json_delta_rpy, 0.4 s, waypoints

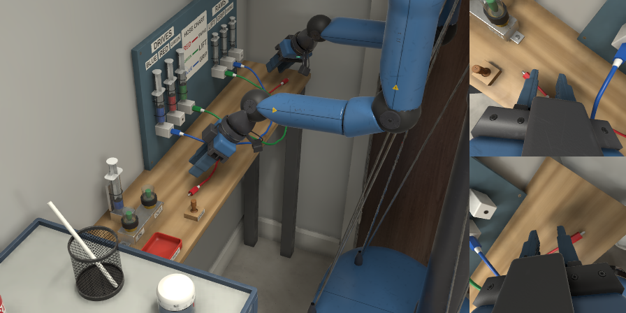R 508 -275 65, 63 -17 -76, -57 -77 -30, 32. L 508 265 58, 59 28 -76, 44 -90 2, 32. Base. Camera -79 1339 976, 33 -74 -59, -91 -41 -1

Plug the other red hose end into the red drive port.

{"right": {"position": {"x": -4.9, "y": -3.7, "z": 8.5}, "rotation": {"roll": -6.0, "pitch": 6.4, "yaw": -26.4}}, "left": {"position": {"x": -6.5, "y": 9.4, "z": 2.6}, "rotation": {"roll": -0.5, "pitch": 1.2, "yaw": 34.2}}, "base": {"forward": 0.1, "left": 0.0, "turn_left": 0.0}}
